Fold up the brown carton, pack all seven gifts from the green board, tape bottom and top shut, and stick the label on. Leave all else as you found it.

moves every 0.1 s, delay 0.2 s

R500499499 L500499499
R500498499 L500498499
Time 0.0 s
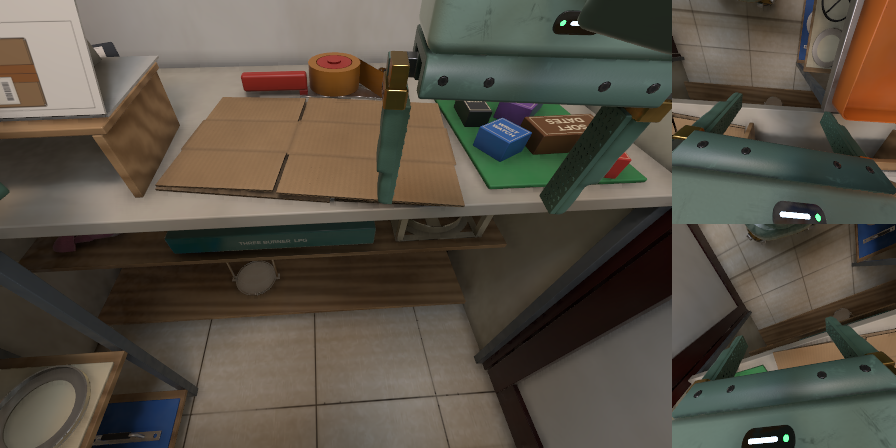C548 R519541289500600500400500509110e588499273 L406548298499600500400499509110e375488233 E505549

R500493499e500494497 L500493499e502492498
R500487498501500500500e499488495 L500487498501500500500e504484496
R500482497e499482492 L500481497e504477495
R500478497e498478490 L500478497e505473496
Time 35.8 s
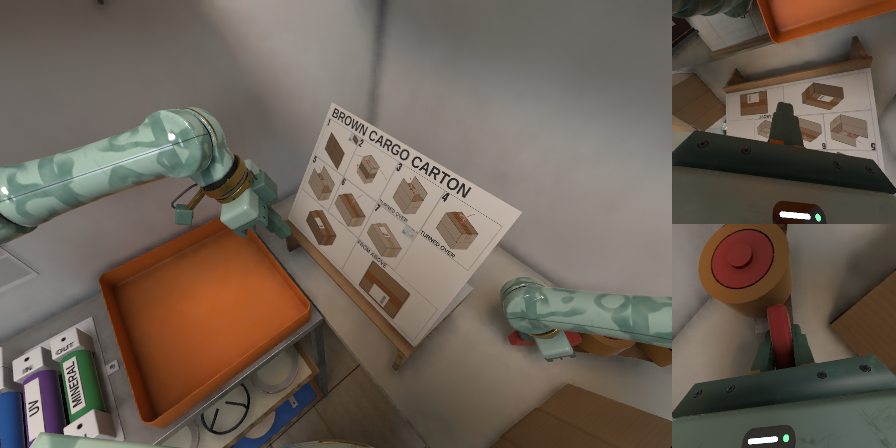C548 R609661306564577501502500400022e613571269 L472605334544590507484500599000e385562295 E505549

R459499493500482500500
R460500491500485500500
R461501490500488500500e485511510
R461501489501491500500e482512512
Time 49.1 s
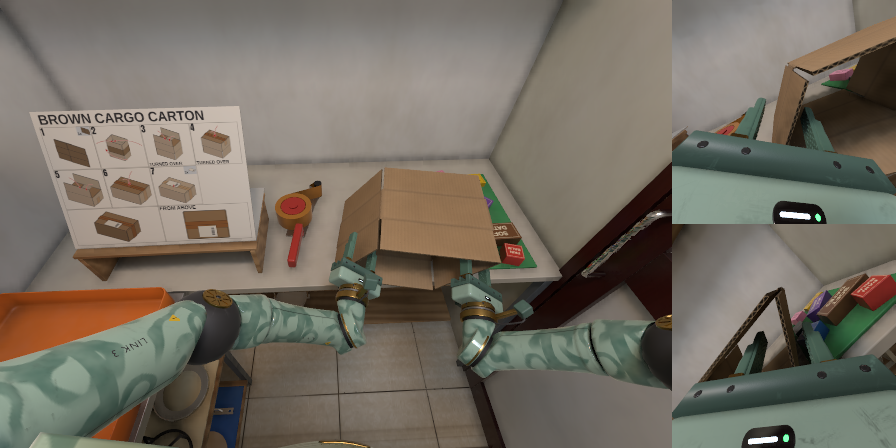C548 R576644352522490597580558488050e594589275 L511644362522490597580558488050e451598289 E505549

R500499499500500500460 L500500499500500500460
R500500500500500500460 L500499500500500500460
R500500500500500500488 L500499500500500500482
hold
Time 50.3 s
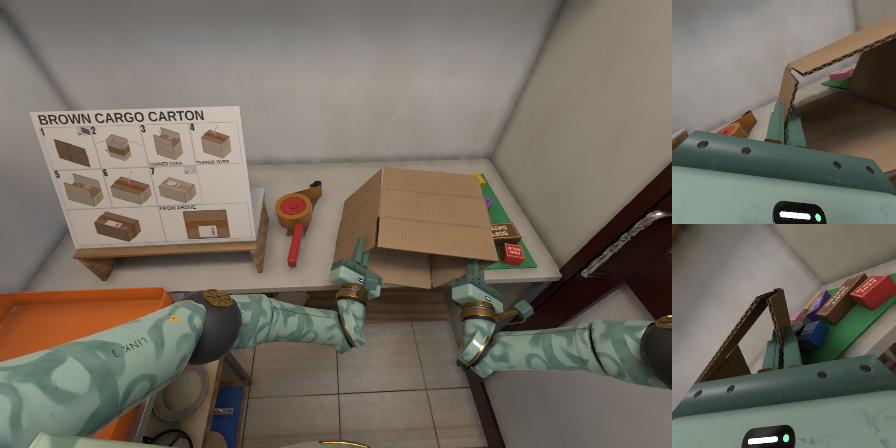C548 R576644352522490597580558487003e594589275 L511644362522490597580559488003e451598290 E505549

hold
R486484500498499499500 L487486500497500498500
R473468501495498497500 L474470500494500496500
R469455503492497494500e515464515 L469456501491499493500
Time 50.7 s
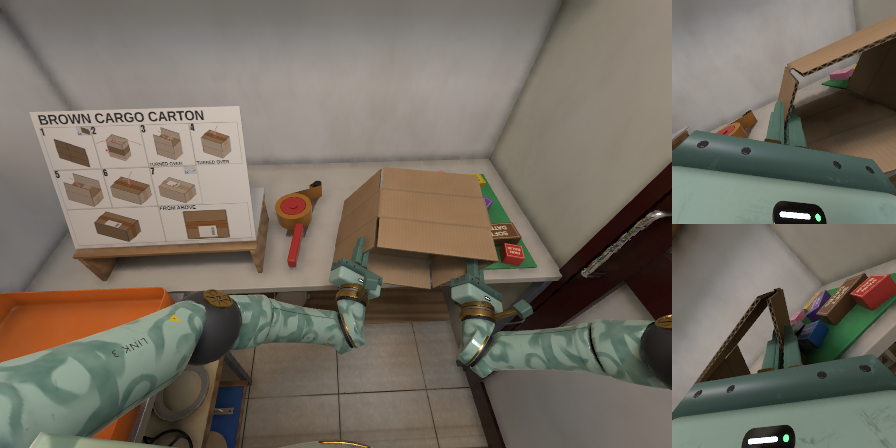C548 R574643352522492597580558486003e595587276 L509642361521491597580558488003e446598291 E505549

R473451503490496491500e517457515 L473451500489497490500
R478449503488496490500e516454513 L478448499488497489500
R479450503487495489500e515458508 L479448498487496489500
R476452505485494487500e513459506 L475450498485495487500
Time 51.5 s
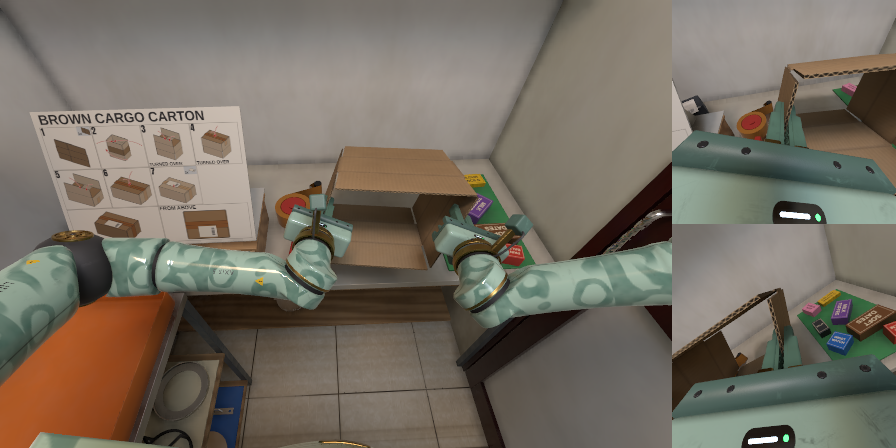C548 R552605355511527596596523483003e605552285 L486606360510528595596524483003e410581302 E505549

R466472503475487487500 L465470494476487486500
R465477502474487490500 L464476493474488490500
R465481502473488492500 L464480492473489492500
R465487502472491495500 L463486491472491495500
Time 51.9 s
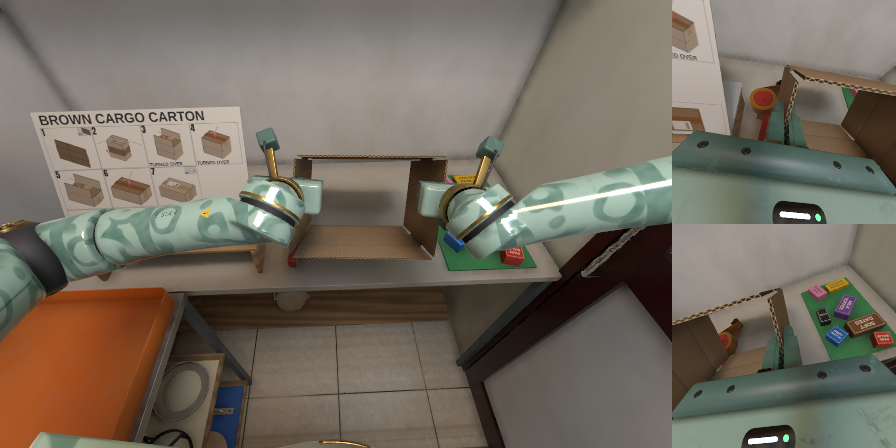C548 R538594356502559581600501497003e597528290 L472594358502559581600501497003e401575301 E505549

R465492501471493497500 L463491489471493498500
R470497499470495498500e466490512 L469496488470494499500
R477500498469495498500 L476497488469494499500
R487503497469495498500 L487499487468494498500
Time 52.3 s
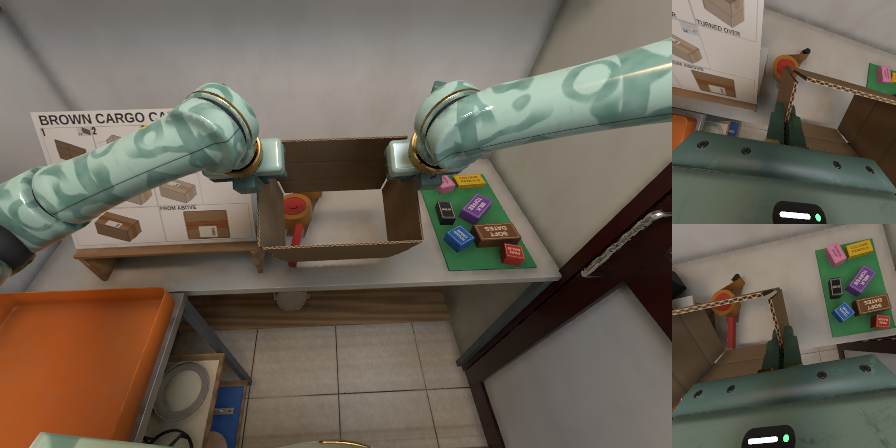C548 R524590357498587550600497509003e583516295 L458591354498587550600498508003e395565302 E505549

R495503497471495498500 L496500487470495498500
R499501497481496499500 L500499491480497498500
R500500498
L500498497
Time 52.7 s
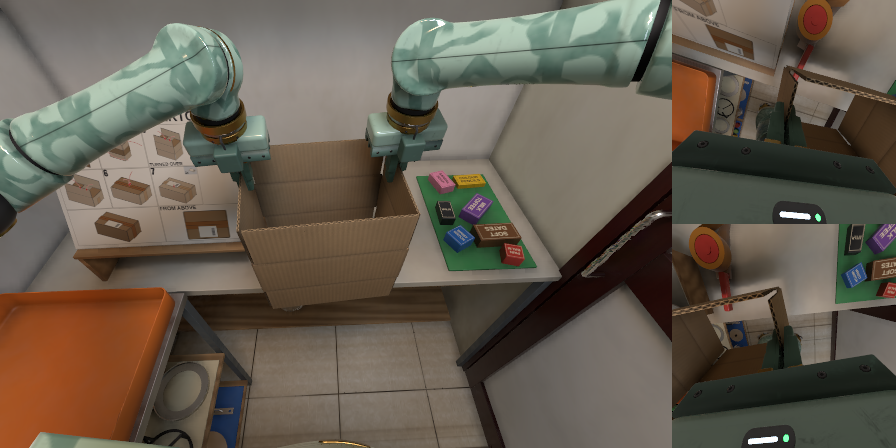C548 R520591356498599512599500517003e572522299 L454591349498599513599500516003e397556305 E505549

R500499499501500500500
hold
R500500500
L500500500499500500500
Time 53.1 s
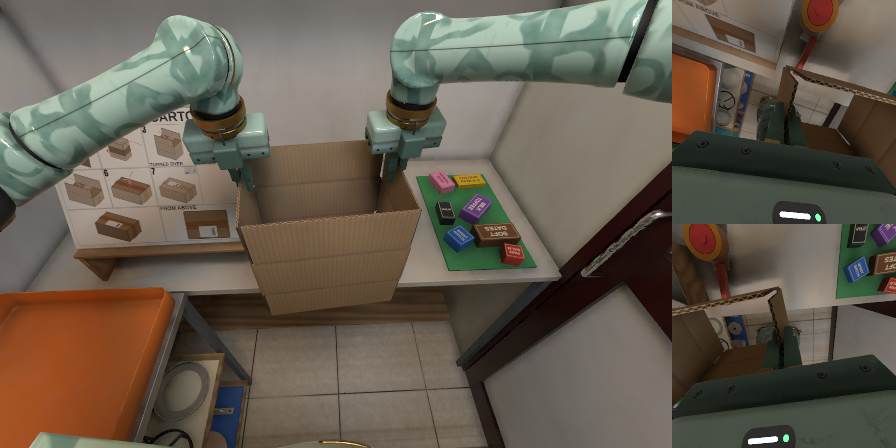C548 R520591356498599512599500517003e572522300 L454591349498599512599500516003e396555305 E505549

hold
hold
R500499499
hold
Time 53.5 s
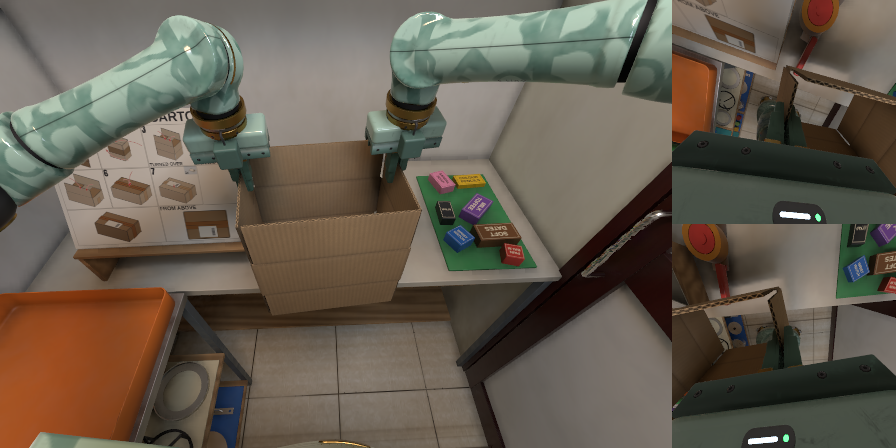C548 R520591356498599512599500517003e572522300 L454591349498599512599500516003e397555305 E505549

hold
R500499499501499500500
B502496499
B506488498
L502499500 B511479497
L504499500498500500500 B516470496
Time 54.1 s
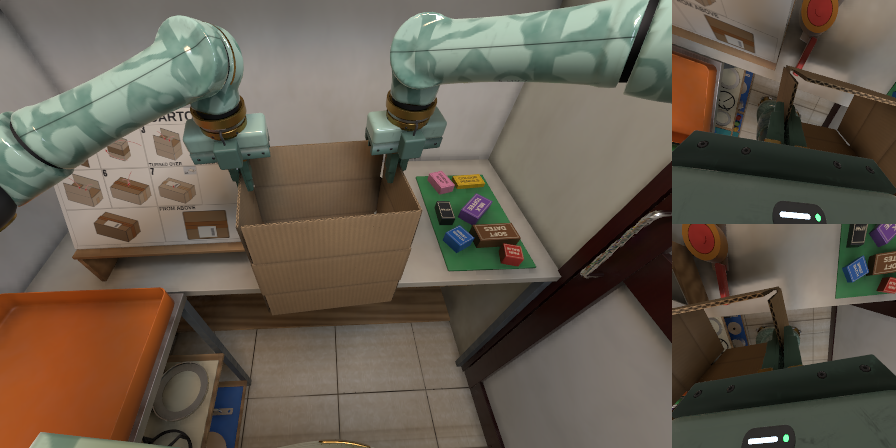C548 R520591356498599512599500517003e573522300 L455591349498599513599500516003e398555306 E505549

R504501501 B519464495
B521459495
B523456494
R500499500502500500500 B523456494
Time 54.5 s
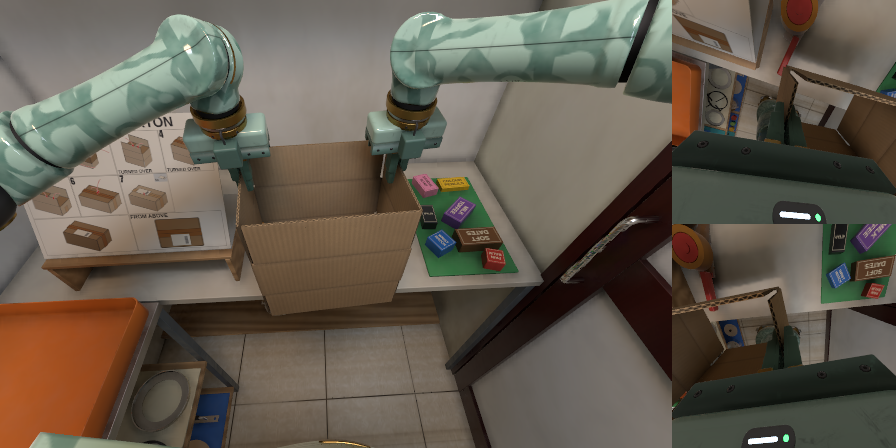C548 R520591356498599511599500517003e572522300 L455591349498599512599500516003e397555305 E505549

B522458494
R500499500 B519462495
B516468495
B513476496
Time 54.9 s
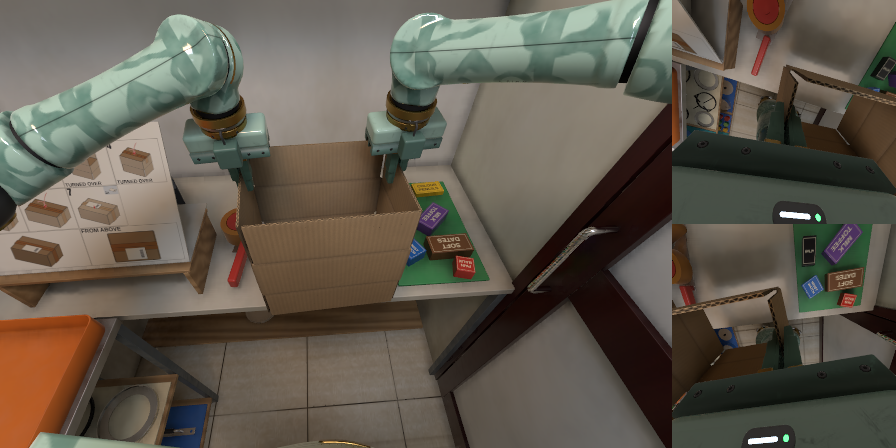C548 R520591356497599512599501517003e571522299 L454591349498599512599500516003e396555305 E505549

B508485498
hold
hold
L498499498
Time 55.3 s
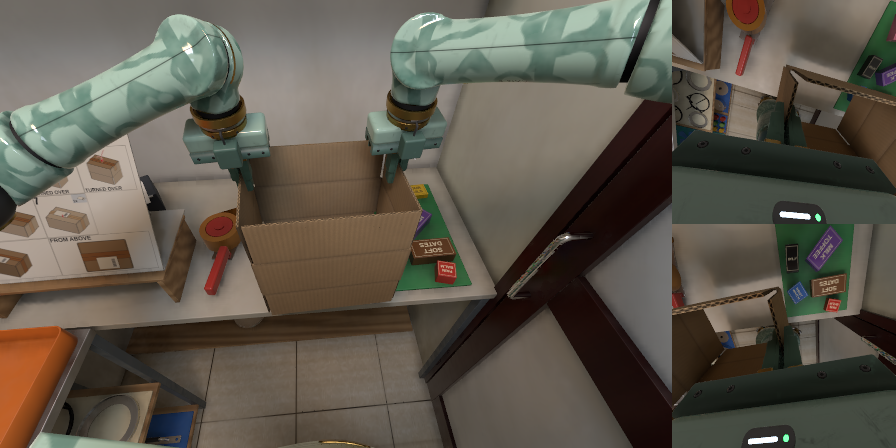C548 R520591356497599512599501517003e571522299 L454591349498599512599500516003e396555305 E505549

hold
hold
hold
hold
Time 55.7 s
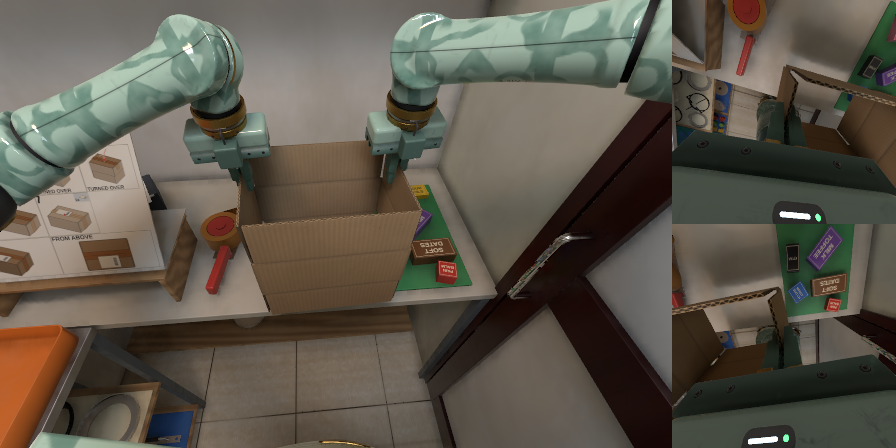C548 R520591356498599512599500517003e572522300 L455591349498599512599500516003e397555305 E505549

hold
hold
hold
R498500502 L498500502
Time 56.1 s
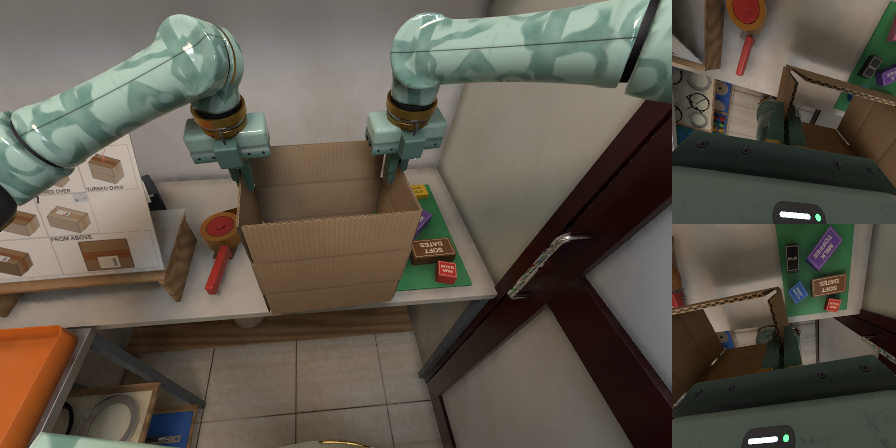C548 R520591356498599512599500517003e572522300 L455591349498599512599500516003e397555305 E505549

R487502512 L487502511
R476506524 L476505522
R471510530 L471510527
R473514528 L474514525
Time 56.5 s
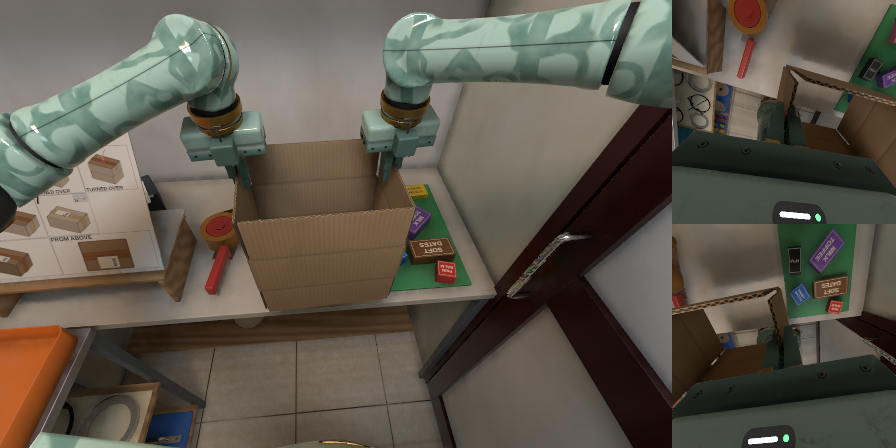C548 R515592361497599512599501517003e565525302 L450592354498599511599500516003e396557305 E505549

R481520520 L482519518
R488526512 L489525511
R494533506 L495533504500500500500
R498535502502500500500e491520501 L498536501
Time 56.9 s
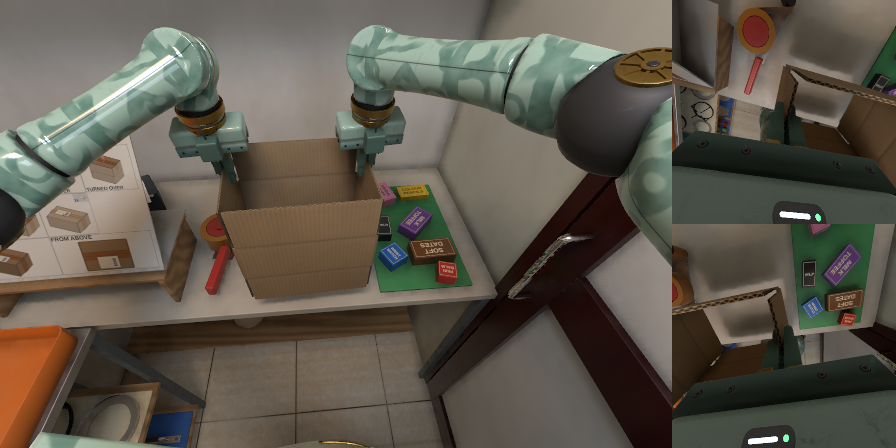C548 R507601369498599512599500517003e550536304 L442600362498599511599500516003e396562303 E505549

R500531501e493516500 L500530499e502520494
R500522500 L501521499e502515496
R500513499 L501513498
R501506500
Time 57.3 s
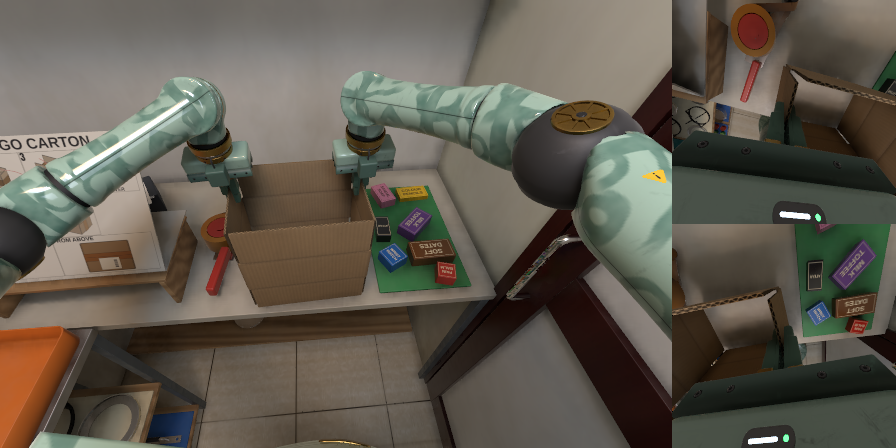C548 R506613370498599512599500516003e547543305 L441613363498599511599500516004e397570301 E505549

hold
hold
R500500501501500500500 L500500501499500500500
hold
hold
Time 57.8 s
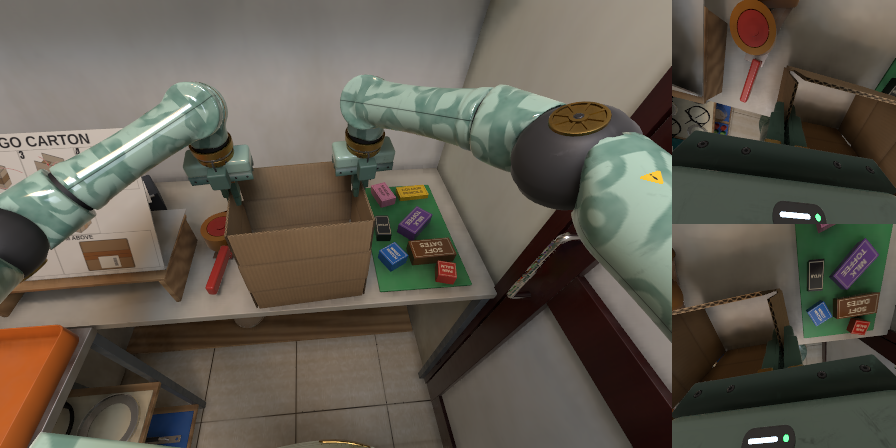C548 R506613370498599513599500516003e547543305 L441613363498599511599500516003e397570301 E505549

hold
hold
R500499500 L500499500
hold
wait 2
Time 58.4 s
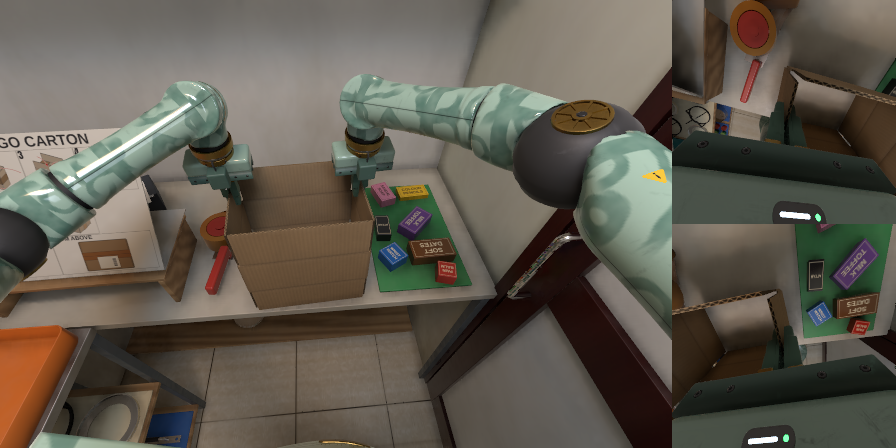C548 R506613370498599513599500516003e547543304 L441613363498599511599501516003e397570301 E505549

R500500500500500500513 L500500499500500500513
hold
hold
hold
R501499500500500500516 L500499499500500500516
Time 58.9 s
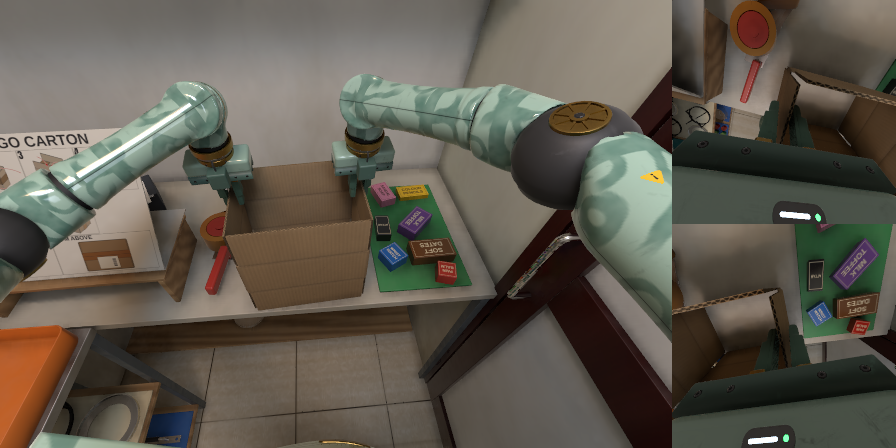C548 R506613370498599513599500516016e547543304 L441614363498599511599501516016e397570301 E505549

hold
R500498499 L501498499
R500490497 L501488498501500500500
R501480496499500500500 L502476496501500499500
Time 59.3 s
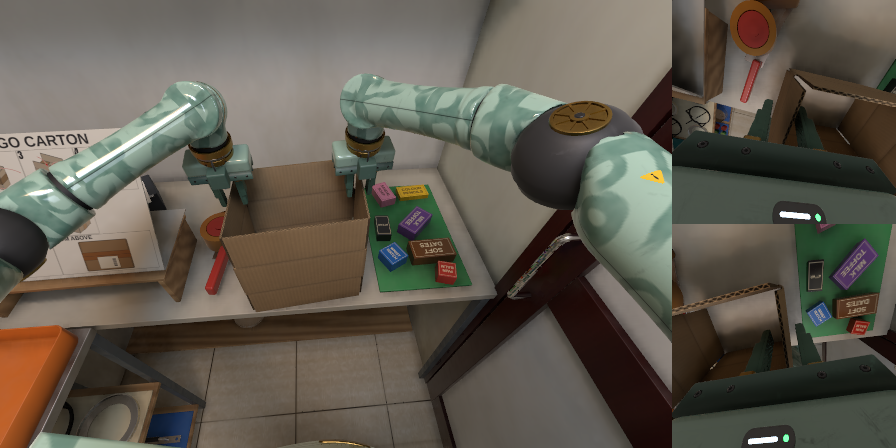C548 R506613370498599513599500516032e547543304 L441613363498599511599501516032e397570301 E505549

R503473495499500501500 L502469495500500498500
R504471494498500503486 L504468496499501496535
R507474492495501509500 L508470500498502490500
R511481490492501515476 L512472504497503484540
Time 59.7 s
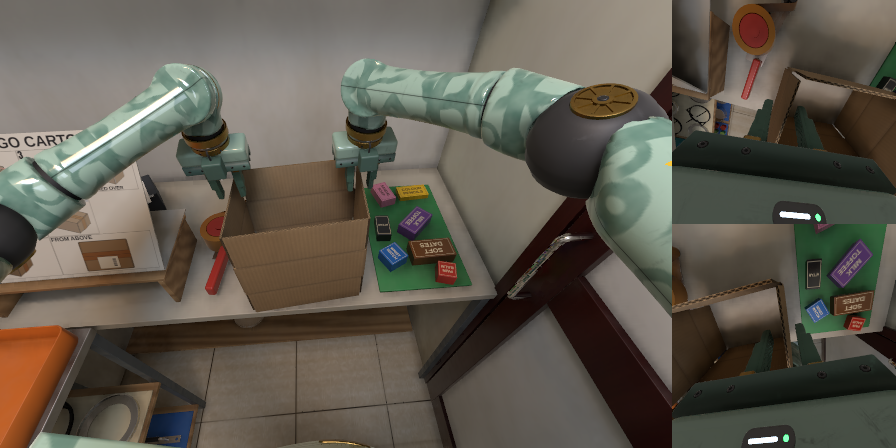C548 R507604369497599512599501516032e552537305 L442604361500599512599498516032e395564302 E505549

R515488489489502521500e541502497 L516473508496504477540
R517491488488502525500e543511496 L519475509496505474537
R512495491491501518500e530514496 L513484506497504481500
R505497496 L505493502
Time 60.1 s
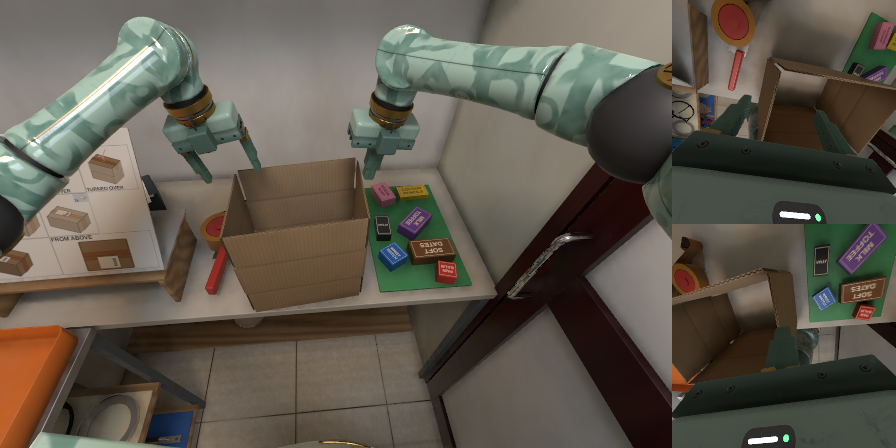C548 R512596365474596501596526513000e567536303 L447591363526596506596473512110e395562303 E505549

R499501498499500502500 L500500499500500498500
R499499500
hold
hold
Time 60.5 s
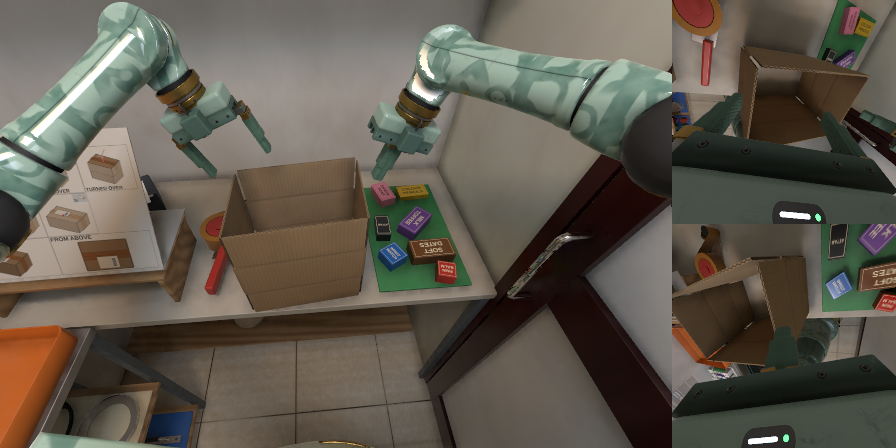C548 R514596364462593496592538511000e571539303 L449589365538593504592462510110e396563303 E505549

hold
R498512501500499499500 L500515498500498501500
R496525504500497499500 L500531497500497501500
R493531505499496499500 L502537497500496500500
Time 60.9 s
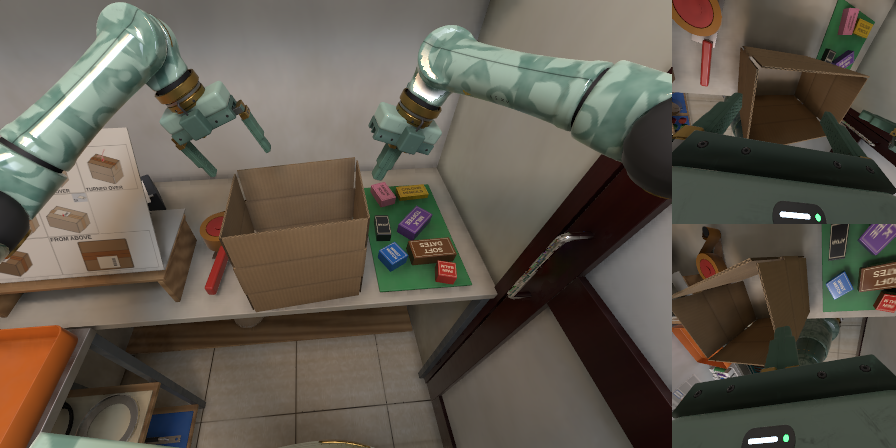C548 R514596364462593496592538511000e569540303 L449589365537593504592462510110e396564303 E505549

R491526504500497500500 L504532498500496500500
R485518500500498500500 L512521499
R479510498 L521511501
R475508496500499501500 L526507503
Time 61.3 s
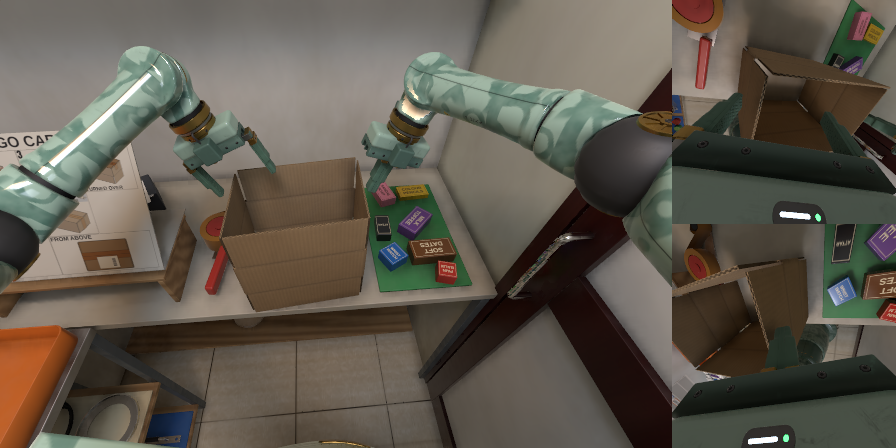C548 R511608365463593494592537514000e561548304 L451604364536593506592463516110e397571300 E505549

R474510495500500503500 L527509504500500501500
R477514495500500504500 L527513505500500503500
R481517495499500504500 L526516505499500505500
R485517496499500503500 L523519503499500508500
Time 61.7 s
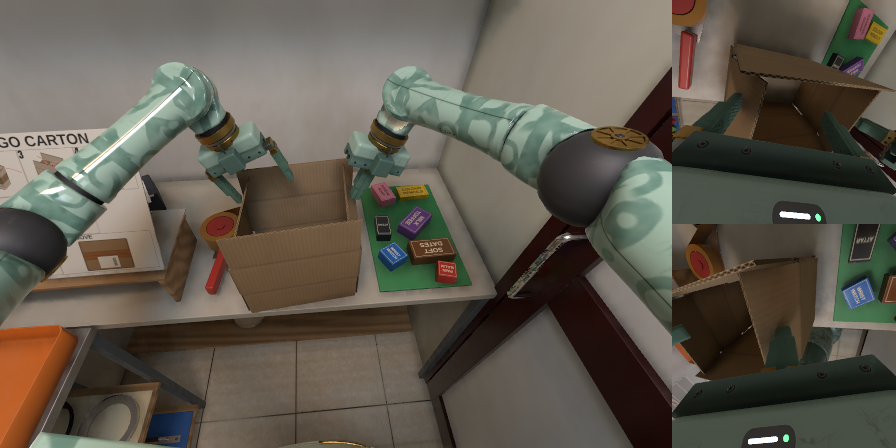C548 R501611365461592494591539515000e555551305 L460607365534594506592465516110e405573304 E505549

R488517497499500503500 L520521502499500511500
R491515498499500503500 L517523502498500512500
R493515498499499503500 L514525501497499513500
R495515498500499503500 L512525501497499514500
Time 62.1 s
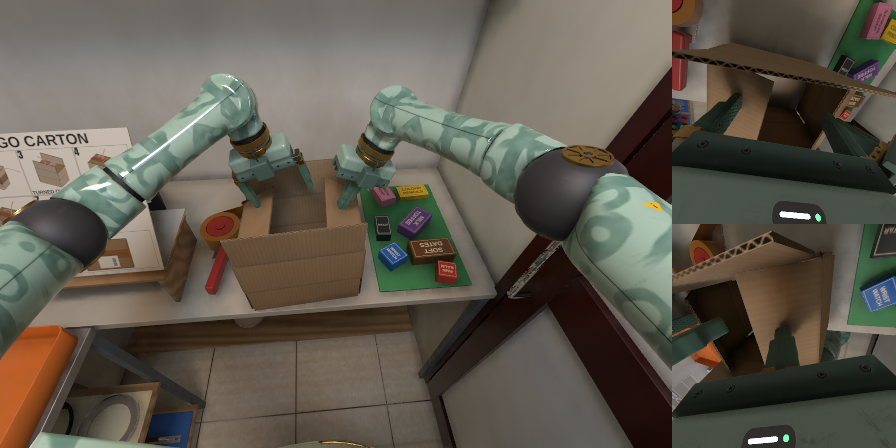C548 R496617364457590493589543514000e551556304 L468615367520598504597480516110e416572308 E505549

R495512499500500502500 L510525501497500513500
R496490500 L507517501499500507500
R497466499
R498454495505501499500
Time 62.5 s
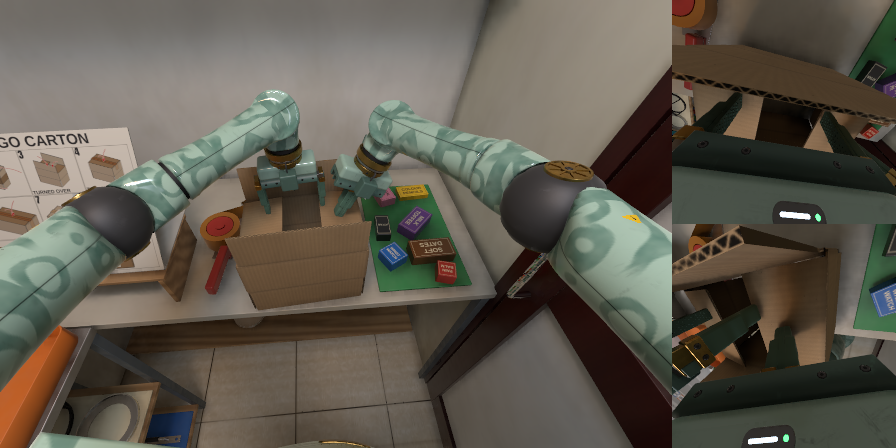C548 R495621363455589492588546515000e550557303 L472624368499600500599501516110e428571311 E505549

R497458488510501497500e541465502
R496467480515501495500 L500502498500499500500
R494473474519502493500
R492476469522502492500 L499502499
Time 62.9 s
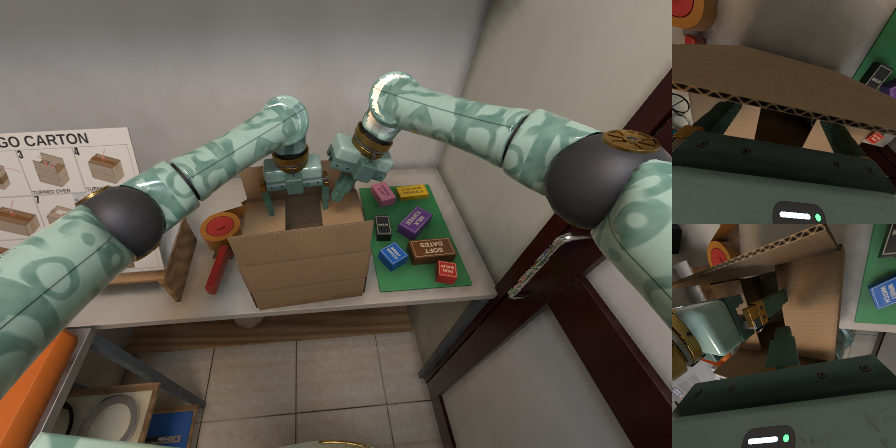C548 R493604360458591502589542518000e565544304 L472624368499600500599500516110e428571310 E505549

R491476466524502491500
R489478466524501491500
R487483467525501491500
R482496470525502491500
